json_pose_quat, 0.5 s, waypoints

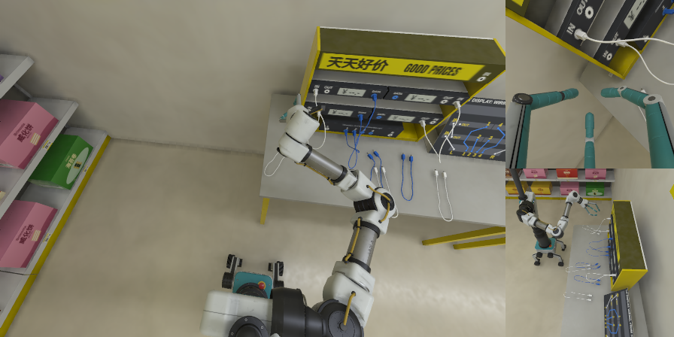R 777 -84 299, 78 1 -62, -62 0 -78, 43, tips 0 -28 200, 24 14 199, -24 14 200. Base. Camera 149 2 960, 45 7 -89, 14 -99 0
{"arm": {"position": [0.777, -0.084, 0.299], "rotation": [0.309, -0.640, 0.634, -0.304], "gripper": 0.043, "thumb": [0.000, -0.028, 0.200], "index": [0.024, 0.014, 0.199], "middle": [-0.024, 0.014, 0.200]}, "base": [0.000, 0.000, 0.000]}

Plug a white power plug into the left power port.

{"arm": {"position": [0.782, -0.116, 0.116], "rotation": [0.245, -0.511, 0.744, -0.354], "thumb": [0.000, -0.029, 0.199], "middle": [-0.025, 0.014, 0.199]}, "base": [0.000, 0.001, 0.000]}
